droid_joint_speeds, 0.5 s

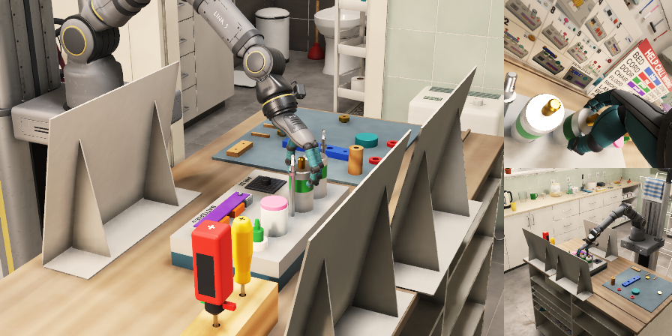R joints 2 45 -13 81 -12 21 32, 626 -135 127, -1 0 -100, 86 -51 -1, 52, tips 13 6 105, 20 71 105, 6 71 105. Torso joints 583. Base. Camera 1123 -1329 689, -41 82 -39, 90 44 -1

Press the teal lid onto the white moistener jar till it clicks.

[0.02, -0.18, 0.04, -0.04, 0.01, 0.20, -0.07, 0.19, 0.000, -0.014, 0.000, 0.000, 0.015, 0.000, 0.000, 0.016, 0.000, 0.000, 0.000, 0.000, 0.000]
